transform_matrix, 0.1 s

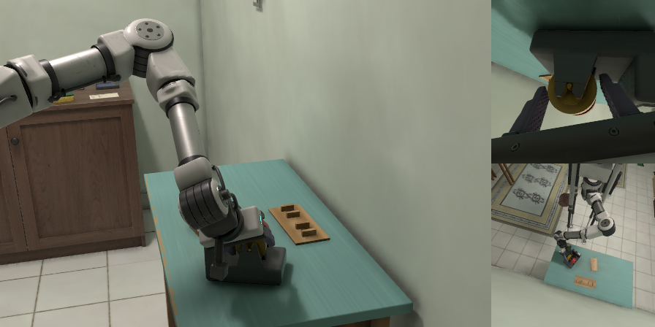R 709 -33 76, 50 54 -68, -86 41 -30, 68. Camera 433 -993 608, 25 90 -35, 96 -28 -3
matrix: -0.115 -0.861 0.496 0.709 -0.732 0.410 0.543 -0.033 -0.671 -0.301 -0.677 0.076; gripper: 0.068

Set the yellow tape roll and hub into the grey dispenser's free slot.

matrix: -0.115 -0.861 0.496 0.694 -0.733 0.411 0.543 -0.049 -0.671 -0.301 -0.678 0.098
